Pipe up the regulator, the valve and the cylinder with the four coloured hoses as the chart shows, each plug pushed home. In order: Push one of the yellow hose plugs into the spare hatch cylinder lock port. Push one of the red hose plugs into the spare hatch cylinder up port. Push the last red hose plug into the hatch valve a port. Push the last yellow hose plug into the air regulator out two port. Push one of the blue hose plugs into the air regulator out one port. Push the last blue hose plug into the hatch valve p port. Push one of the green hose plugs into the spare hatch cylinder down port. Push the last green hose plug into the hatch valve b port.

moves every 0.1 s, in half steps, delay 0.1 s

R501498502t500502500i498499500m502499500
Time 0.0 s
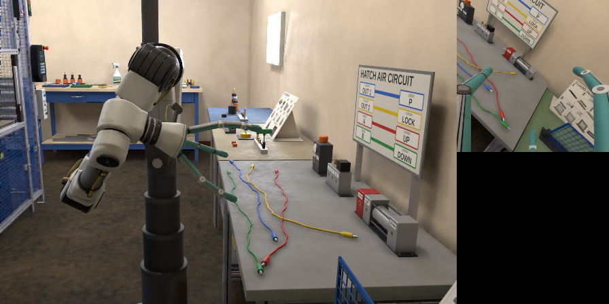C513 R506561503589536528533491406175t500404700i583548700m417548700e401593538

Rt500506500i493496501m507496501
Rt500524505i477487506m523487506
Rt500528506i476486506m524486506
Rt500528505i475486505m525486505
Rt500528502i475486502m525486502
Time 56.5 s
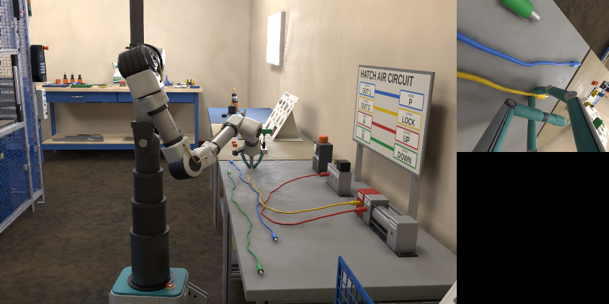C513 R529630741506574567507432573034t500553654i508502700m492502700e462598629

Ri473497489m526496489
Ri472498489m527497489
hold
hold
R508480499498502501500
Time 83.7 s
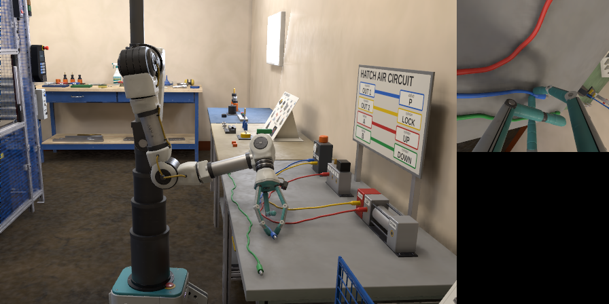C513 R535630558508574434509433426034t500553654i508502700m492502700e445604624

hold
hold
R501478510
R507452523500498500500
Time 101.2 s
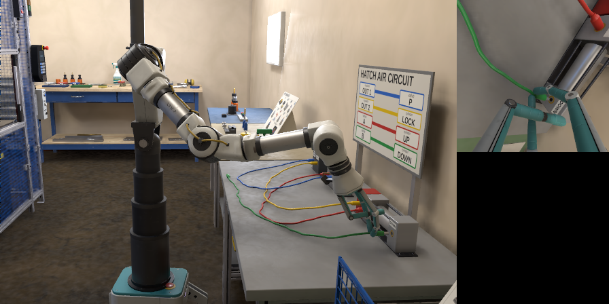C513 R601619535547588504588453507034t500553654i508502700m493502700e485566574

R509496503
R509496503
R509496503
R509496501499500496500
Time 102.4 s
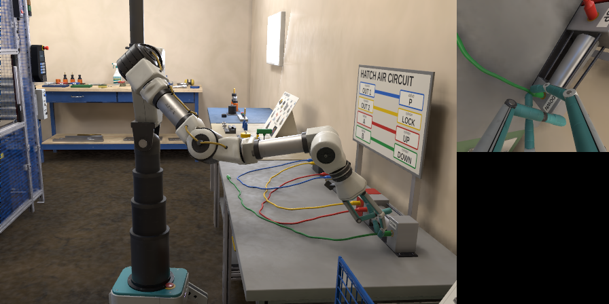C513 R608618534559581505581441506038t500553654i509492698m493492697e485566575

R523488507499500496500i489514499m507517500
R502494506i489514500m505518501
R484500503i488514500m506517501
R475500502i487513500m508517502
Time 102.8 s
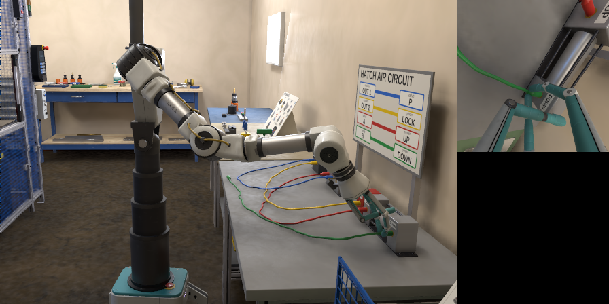C513 R609618535559581505581441506036t500553654i509496698m490497698e485567576

R475500500i484512499m512514501
R481496500
R490494501
hold
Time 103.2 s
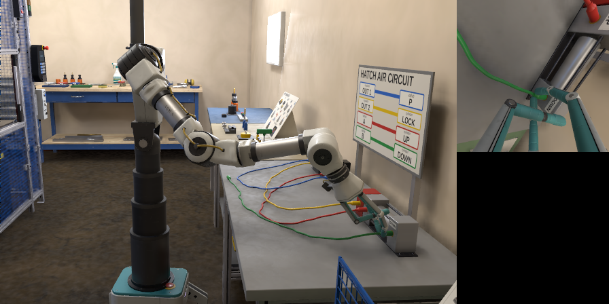C513 R606619535559580505580440506038t500553654i508507702m490508702e481570575

hold
Ri509505500m493504500
Ri513507500m488507500
Ri512507499m487508500
Ri510505500m491504500
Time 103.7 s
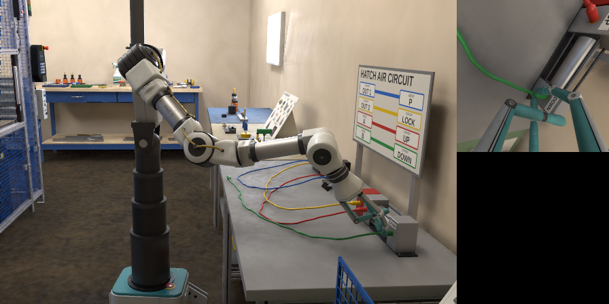C513 R606619535560580504580440506051t500553654i517512701m482513702e481570575

Ri501500499m499498499
Ri499498499m503496499
Ri497497499m504496499
Rm502498499
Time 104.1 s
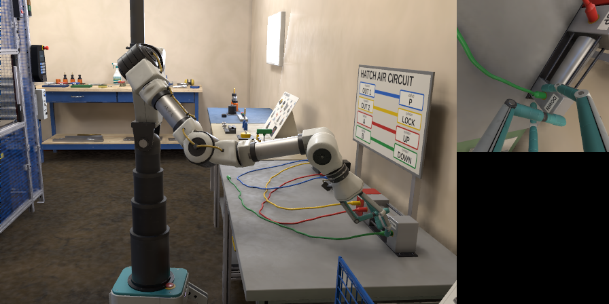C513 R606619535560580505580440506055t500553654i520513700m479513701e481570575

hold
hold
R482476504
R465454507
R438438530500496500500
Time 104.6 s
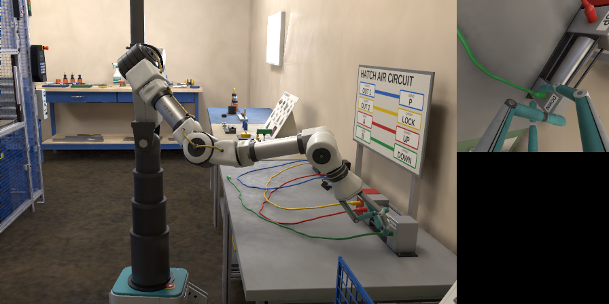C513 R604616535560580504580440506053t500553654i519512700m481511700e479571574

R420438559499488498500
R411456588500480500500
R410474605502470499500
R414490616502464499500
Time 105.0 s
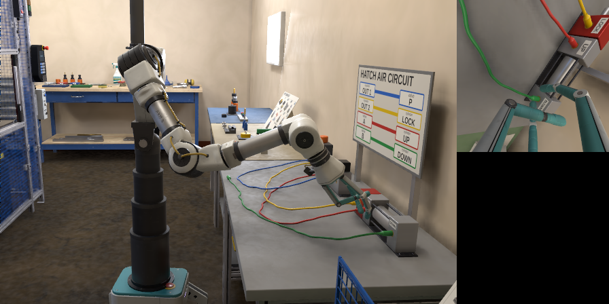C513 R591608547560580509579440513053t500553654i519512700m481511700e467580574

R417498621502458499500
R420502623501456497500
R422502624502456499500
R422504624504456499500
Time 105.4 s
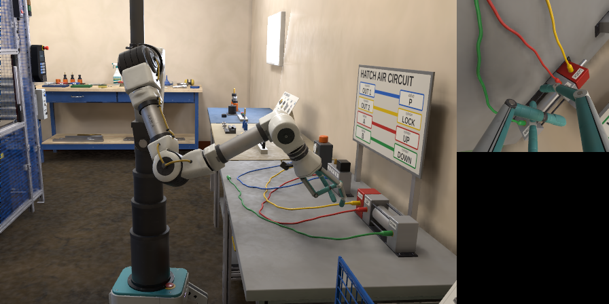C513 R578609567557579523573439531053t500553654i519512700m481511700e455587575

R422502624504456499500
R422504624504454499500e453522511
R422502624502454499500
R424502623502456499500
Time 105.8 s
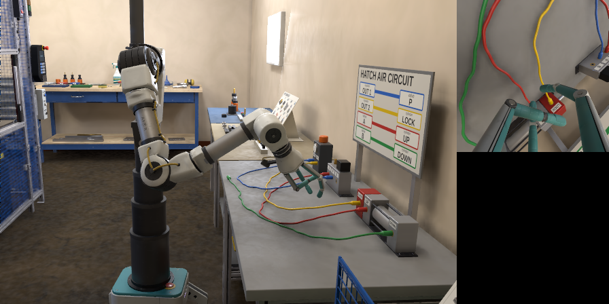C513 R565609588550578537562438547053t500553654i519512700m481511700e446591577

R424502623502456499500
R424504623504456499500
R426504621504456499500e473514513
R426504623504456499500e478514516
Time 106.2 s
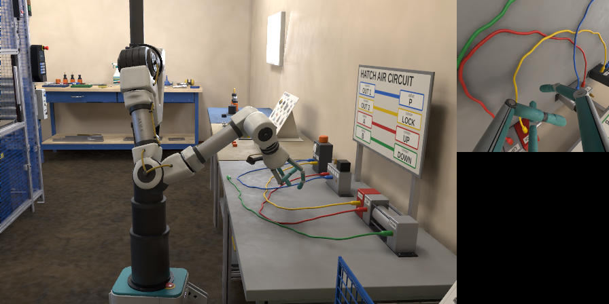C513 R552610609540577549548437560053t500553654i519512700m481511700e440594578

R427502625502456499500e483512518
R427502625502456499500e487510517
R427502625502458499500
R427504625504458501500
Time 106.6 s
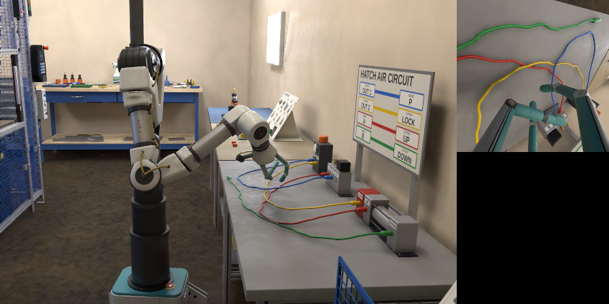C513 R540611630528577558532436570053t500553654i519512700m481511700e437596582

R427502626504458501500
R427502625503456501500e505510523
R427502625502456499500e512510530
R429504626502456499500e517502513
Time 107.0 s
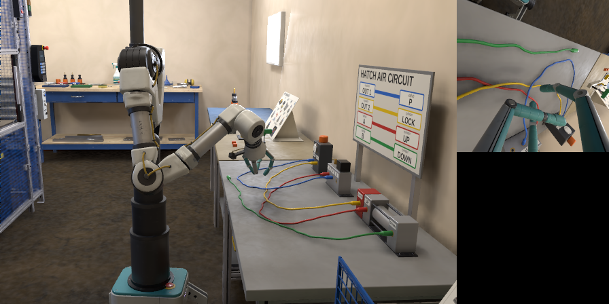C513 R527612651512576564514435575053t500553654i519512700m481511700e438598586

R430504628504458501500e525496500
R429508626503460501500e527498506
R429514624503462501500e523506526
R429524620503466501500e510514543
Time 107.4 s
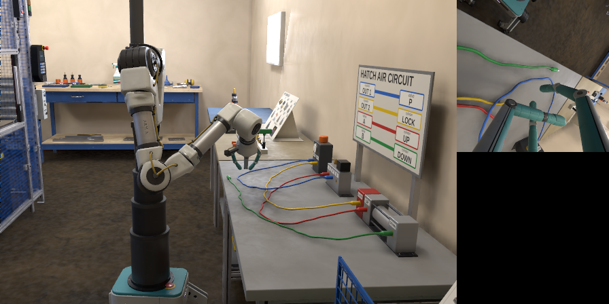C513 R515613672497575566497434575053t500553654i519512700m481511700e442598588

R433534610502474499500e495518548
R443538590502484499500
R455536569502492499500
R471524541
